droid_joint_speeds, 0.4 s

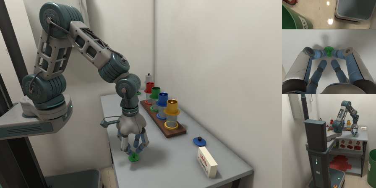R joints 48 -23 25 116 0 38 -79, 488 -272 55, 0 0 -100, 59 80 0, 25, tips 0 -22 157, 22 0 158, 0 22 158, -22 0 157. Torso joints 586. Camera 453 -749 486, 14 91 -39, 99 -17 -3

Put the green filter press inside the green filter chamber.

[0.00, 0.00, 0.12, 0.01, 0.00, -0.13, 0.00, 0.84, 0.000, 0.000, 0.000, 0.000, 0.000, 0.000, 0.000, 0.000, 0.000, 0.000, 0.000, 0.000, 0.000]
